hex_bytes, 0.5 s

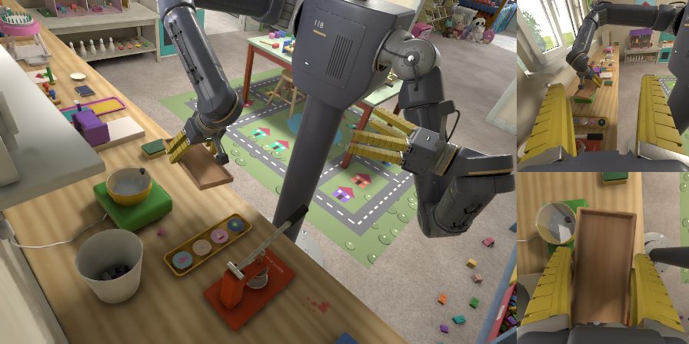R -108 568 713, -32 89 33, 82 9 57, 95. L 270 326 567, -81 7 58, 58 1 81, 110. Camera 1542, 10 65 76, 99 -15 0

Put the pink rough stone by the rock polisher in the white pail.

95C9CAC439BE84A2E13C1800800800800800800000
